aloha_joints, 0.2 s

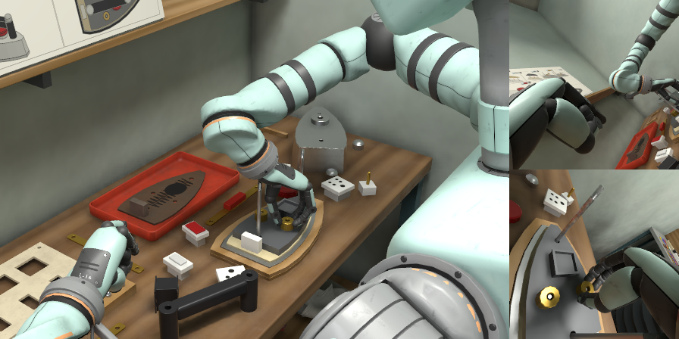R joints 98 51 -90 102 -121 133 -22, 432 -190 50, 1 0 -100, -73 -68 -1, 14, tips 13 27 105, 20 54 105, 5 52 104. L joints 33 79 -35 125 13 24 47, 450 132 166, 33 -78 -53, -20 48 -85, 0, tips 18 -37 67, 15 -39 104, 5 -37 62. Torso joints 174. Base. Camera -43 596 650, 50 -72 -49, -82 -58 3
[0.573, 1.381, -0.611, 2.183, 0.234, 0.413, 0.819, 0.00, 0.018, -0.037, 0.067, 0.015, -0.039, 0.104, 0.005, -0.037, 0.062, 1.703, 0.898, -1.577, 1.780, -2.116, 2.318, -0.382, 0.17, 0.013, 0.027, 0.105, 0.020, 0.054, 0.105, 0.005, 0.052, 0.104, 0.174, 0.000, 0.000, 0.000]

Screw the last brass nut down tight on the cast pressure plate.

[0.572, 1.381, -0.611, 2.183, 0.235, 0.413, 0.819, 0.00, 0.018, -0.037, 0.067, 0.015, -0.039, 0.105, 0.005, -0.036, 0.062, 1.545, 0.948, -1.385, 1.687, -1.994, 2.306, -0.036, 0.00, 0.014, 0.042, 0.099, 0.018, 0.047, 0.103, 0.005, 0.047, 0.102, 0.173, 0.000, 0.000, 0.000]
